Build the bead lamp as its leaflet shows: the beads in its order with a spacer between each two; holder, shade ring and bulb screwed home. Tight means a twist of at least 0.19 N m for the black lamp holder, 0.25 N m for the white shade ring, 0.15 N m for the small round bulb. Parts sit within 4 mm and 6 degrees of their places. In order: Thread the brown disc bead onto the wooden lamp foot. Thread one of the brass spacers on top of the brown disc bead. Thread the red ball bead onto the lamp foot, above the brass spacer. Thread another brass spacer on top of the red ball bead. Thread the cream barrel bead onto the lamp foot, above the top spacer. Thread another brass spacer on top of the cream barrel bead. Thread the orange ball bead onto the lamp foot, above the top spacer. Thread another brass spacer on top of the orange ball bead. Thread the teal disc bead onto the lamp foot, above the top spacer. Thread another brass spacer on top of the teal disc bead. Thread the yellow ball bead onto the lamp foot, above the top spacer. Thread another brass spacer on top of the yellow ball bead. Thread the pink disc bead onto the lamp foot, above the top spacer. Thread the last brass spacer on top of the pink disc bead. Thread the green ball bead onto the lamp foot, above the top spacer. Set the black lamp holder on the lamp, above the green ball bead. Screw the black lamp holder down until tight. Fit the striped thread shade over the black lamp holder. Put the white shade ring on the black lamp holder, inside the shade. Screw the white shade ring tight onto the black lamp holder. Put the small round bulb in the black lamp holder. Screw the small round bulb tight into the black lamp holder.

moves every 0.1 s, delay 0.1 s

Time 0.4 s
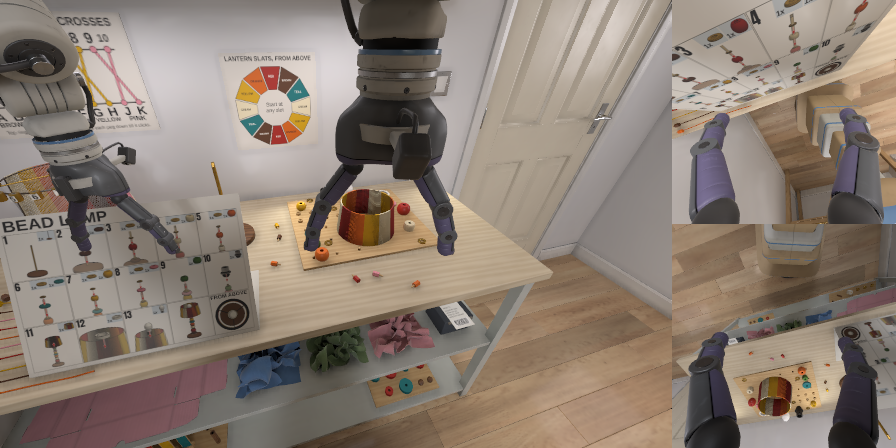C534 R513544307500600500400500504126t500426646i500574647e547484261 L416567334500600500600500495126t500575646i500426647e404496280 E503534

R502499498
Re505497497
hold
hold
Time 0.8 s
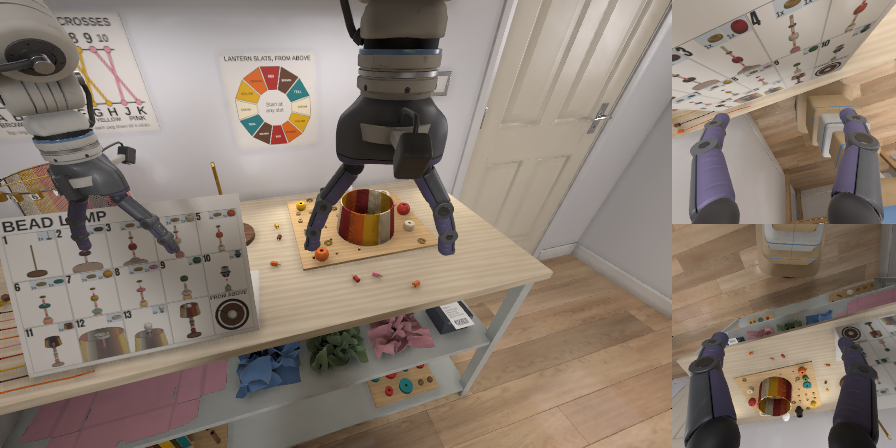C534 R513544307500600499400500504126t500426646i500574647e550481259 L416567334500600500600500495126t500575646i500426647e404496280 E503534

hold
B500500501
B500498505
B500496511
B500495517
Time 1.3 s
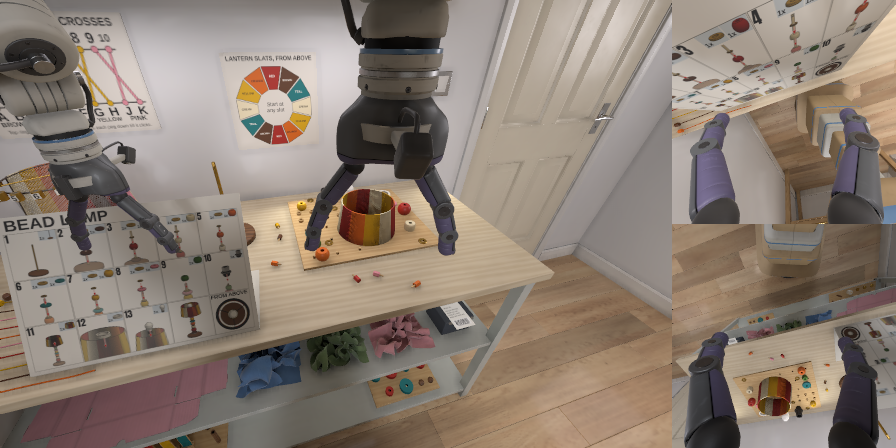C534 R513544307500600500400500504126t500426646i500574647e551481259 L416567334500600500600500495126t500575646i500426647e404496280 E503534

B500493522
B501491528
B501489534
B501487539
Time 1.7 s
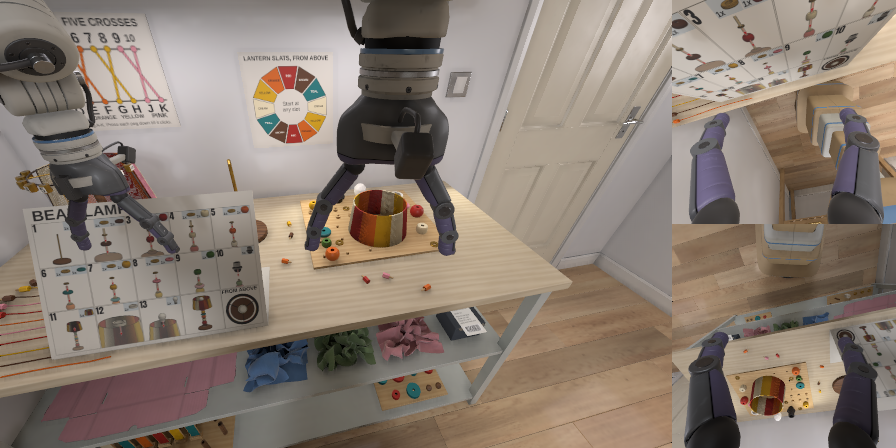C534 R513544307500600500400500504126t500426646i500574647e551481259 L416567334500600500600500495126t500575646i500426647e404496279 E503534

B501485544
B501484549
B501483554
B501481559
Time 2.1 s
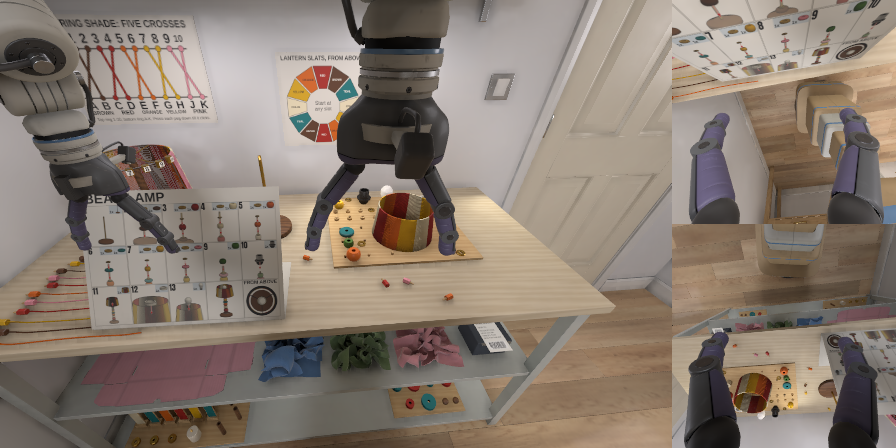C534 R513544307500600500400500504126t500426646i500574647e550481259 L416567334500600500600500495126t500575646i500426647e404496280 E503534

B501479564
B502478568
B502477570
B502475575
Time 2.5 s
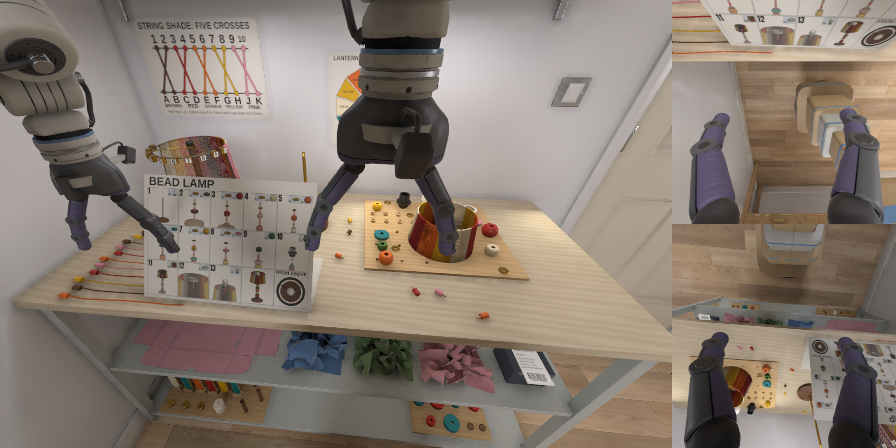C534 R513544307500600500400500504126t500426646i500574647e551481260 L416567334500600500600500495126t500575646i500426647e404496278 E503534

B502475577
B502474580
B503473582
B503473583
